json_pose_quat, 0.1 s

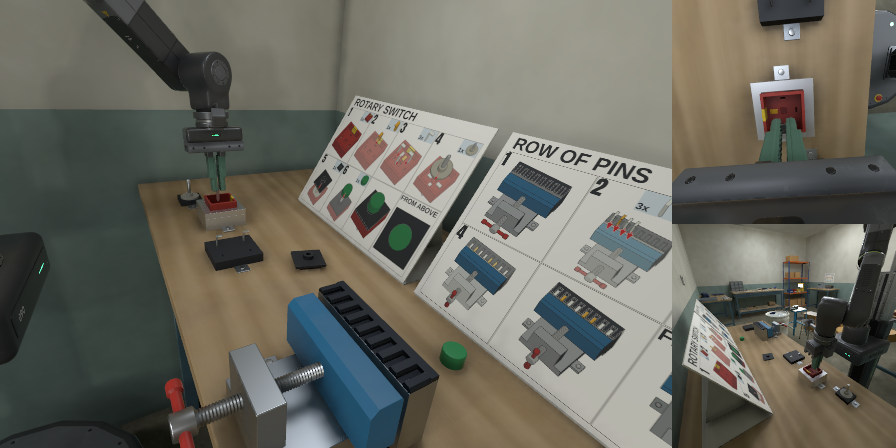R 486 139 78, 2 -14 -99, -100 -9 0, 5. Camera 372 -630 351, 43 80 -42, 90 -44 8
{"arm": {"position": [0.486, 0.139, 0.078], "rotation": [0.046, 0.737, -0.672, 0.053], "gripper": 0.005}}

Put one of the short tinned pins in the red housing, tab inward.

{"arm": {"position": [0.486, 0.139, 0.077], "gripper": 0.000}}
